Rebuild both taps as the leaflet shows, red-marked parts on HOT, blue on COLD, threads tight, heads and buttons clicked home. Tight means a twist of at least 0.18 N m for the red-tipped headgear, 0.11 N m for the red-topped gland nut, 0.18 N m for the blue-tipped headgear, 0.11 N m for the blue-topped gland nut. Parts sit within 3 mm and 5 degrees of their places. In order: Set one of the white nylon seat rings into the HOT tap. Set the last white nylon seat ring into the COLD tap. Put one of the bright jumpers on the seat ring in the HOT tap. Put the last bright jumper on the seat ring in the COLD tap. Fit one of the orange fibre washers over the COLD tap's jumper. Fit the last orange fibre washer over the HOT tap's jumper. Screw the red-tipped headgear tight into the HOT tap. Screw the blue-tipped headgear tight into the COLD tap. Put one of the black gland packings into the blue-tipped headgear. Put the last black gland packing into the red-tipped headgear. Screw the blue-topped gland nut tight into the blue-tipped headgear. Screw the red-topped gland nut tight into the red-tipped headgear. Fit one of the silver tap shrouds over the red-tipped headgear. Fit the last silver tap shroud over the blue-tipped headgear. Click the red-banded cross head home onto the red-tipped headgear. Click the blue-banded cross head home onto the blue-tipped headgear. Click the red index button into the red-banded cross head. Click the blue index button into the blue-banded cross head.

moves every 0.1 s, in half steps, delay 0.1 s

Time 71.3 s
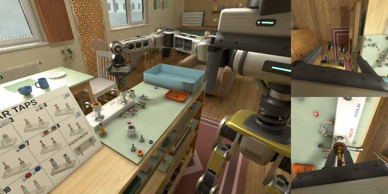C530 R465596441500600500405500533023e534536464 L539536302500600500438500578110e604492273

R501502502500612500500
R501502502500614500500
R503502501500614500500
R503502501500612500500e501504502
R502502499500612500500
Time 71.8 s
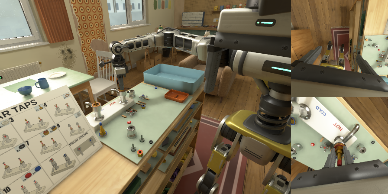C530 R465596441500600500491500600023e534536464 L539536302500600500438500578110e604492273

R502502499500612500500
R502502499500612500500
R502502499500612500500
R502500499500612500500
R501500497500612500500
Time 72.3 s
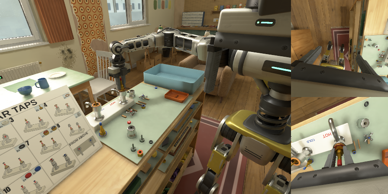C530 R465596442500600500581500559023e534535464 L539536303500600500438500578110e604492273

R501500497500612500500e501508502
R501500497500614500500
R501500497500614500500
R499500498500612500500
R499500498500604500500
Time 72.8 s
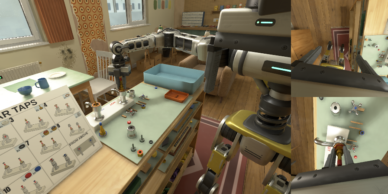C530 R466596442500600500592500460023e534536464 L539536303500600500438500578110e604492273

R499500498500566500500
R499500498500524500500
R499500498500504500500
hold
R497500499500500500512
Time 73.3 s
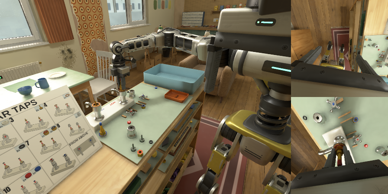C530 R466596442500600500569500427023e534536464 L539536303500600500438500578110e604492273

hold
hold
R500500500
R500500500500492500500
R500500500500454500500
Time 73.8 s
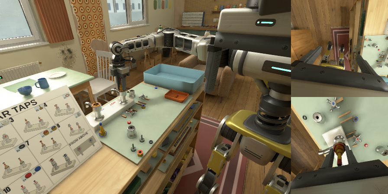C530 R465596441500600500569500427035e534536464 L539536303500600500438500578110e604492273

R500500500500414500500
R500500500500396500500
R500500500500392500500
R500500500500390500500
R500500500500390500500e501506502
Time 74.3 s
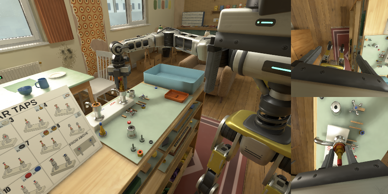C530 R465596441500600500600500491035e534535464 L539536303500600500438500578110e604492273

R500500500500392500500
R500500500500392500500
R500502500500390500500
R500500500500390500500
R500500500500392500500
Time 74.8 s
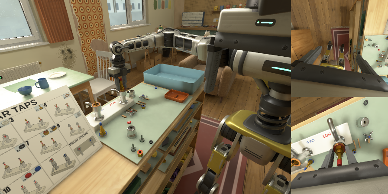C530 R465597441500600500552500585035e534536464 L539536303500600500438500578110e604492273

R500500500500392500500
R500500500500390500500e501508502
R500500500500390500500
R500500500500392500500
R500500500500392500500
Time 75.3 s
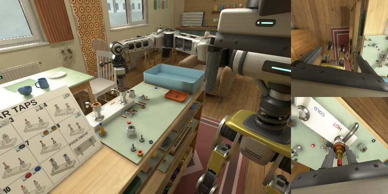C530 R465597441500600500456500590035e534536464 L539536303500600500438500578110e604492273

R500500500500390500500
R500500500500390500500
R500500500500392500500
R500500500500392500500
R500500500500390500500
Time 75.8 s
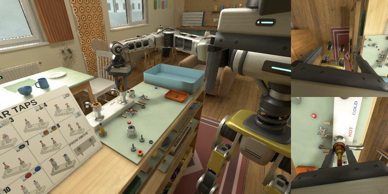C530 R465597441500600500401500511035e534536464 L539536303500600500438500578110e604492273

R500500500500390500500
R500500500500392500500e498506501
R500500500500392500500
R500500500500390500500
R500500500502398499500
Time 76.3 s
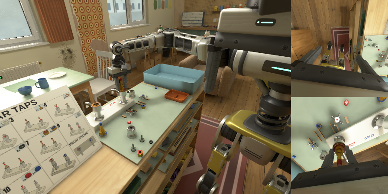C530 R465597441500600500437500422035e534536464 L539536303500600500438500578110e604492273

R500500500500436500500
R500500500500476500500
hold
R500500500500500500465
hold
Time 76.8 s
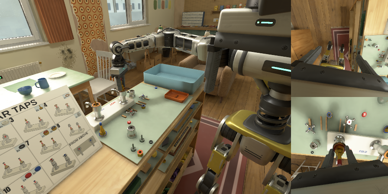C530 R465596441500600500472500404035e534536464 L539536303500600500438500578110e604492273

hold
hold
R500500500500508500500
R500500500500546500500
R500500500500586500500
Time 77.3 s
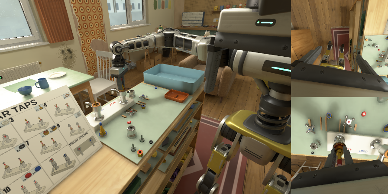C530 R465596441500600500459500409023e534536464 L539536303500600500438500578110e604492273

R500500500500604500500
R500500500500608500500e501508502
R500500500500610500500
R500500500500610500500
R500500500500608500500
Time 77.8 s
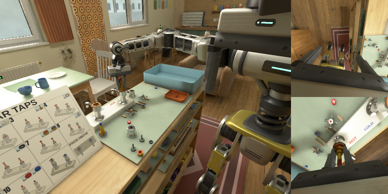C530 R465597441500600500403500474023e534537464 L539536303500600500438500578110e604492273

R500500500500608500500
R500500500500610500500
R500500500500610500500
R500500500500610500500
R500500500500610500500
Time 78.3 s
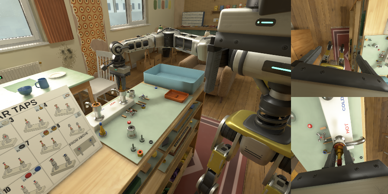C530 R466597441500600500426500568023e534536464 L539536303500600500438500578110e604492273

R500500500501608502500
R500500500501608502500e501506502
R500500500500610500500
R500500500501610502500
R500500500501610502500
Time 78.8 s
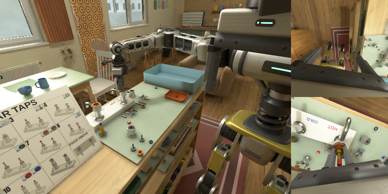C530 R466597441500600500528500596023e534536464 L539536303500600500438500578110e604493273

R500500500500608500500
R500500500500608500500
R500500500500610500500
R500500500500610500500
R500500500500610500500e498504501
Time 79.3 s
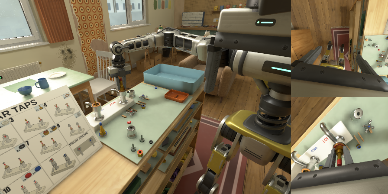C530 R466597441500600500596500528023e534535464 L539536303500600500438500578110e604493273

R500500500500608500500
R500500500500608500500
R500500500500610500500
R500500500500602500500
R500500500500564500500
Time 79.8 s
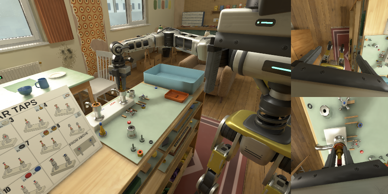C530 R465597441500600500581500442023e534535464 L539536303500600500438500578110e604492273

R500500500500524500500
hold
hold
R500500500500500500512
hold
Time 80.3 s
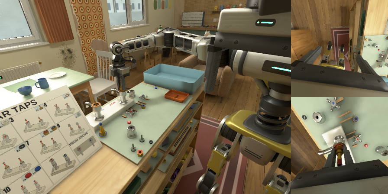C530 R465597441500600500569500428023e534535464 L539536303500600500438500578110e604492273

hold
hold
R500500500500492500500
R500500500500456500500
R500500500500416500500
R500500500500396500500e498508501
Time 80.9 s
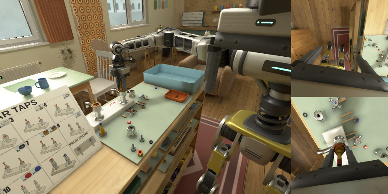C530 R465597441500600500578500437035e534535464 L539536303500600500438500578110e604492273

R500500500500390500500
R500500500500390500500
R500500500502392499500
R500500500501392502500
R500500500500390500500
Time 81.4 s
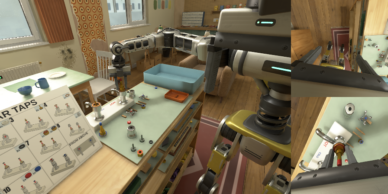C530 R465597441500600500592500540035e534536464 L539536303500600500438500578110e604492273

R500500500500390500500
R499500498500390500500
R500500500500392500500e501506502
R500500500500392500500
R500500500500390500500
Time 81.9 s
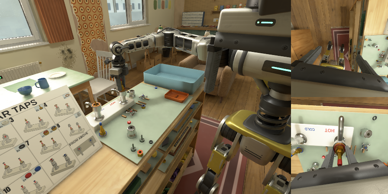C530 R466597441500600500515500599035e534536464 L539536303500600500438500578110e604492273

R500500500500390500500
R500500500500392500500
R500500500500392500500
R500500500500390500500
R500500500500390500500
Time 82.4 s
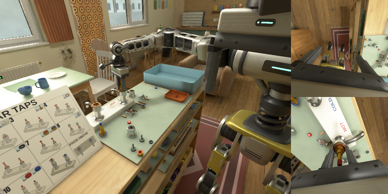C530 R465597441500600500425500566035e534536464 L539536303500600500438500578110e604492273

R500500500500392500500e501508502
R500500500500392500500
R500500500500390500500
R500500500500390500500
R500500500500392500500
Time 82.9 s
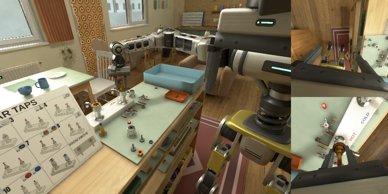C530 R466597441500600500404500471035e534536464 L539536303500600500438500578110e604492273

R500500500500392500500
R500500500502390499500
R500500500502398499500
R500500500500436500500
R500500500500476500500
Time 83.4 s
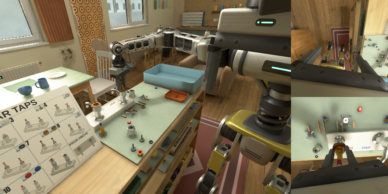C530 R466597441500600500468500405035e534536464 L539536303500600500438500578110e604492273

hold
R500500500500500500465
hold
hold
hold
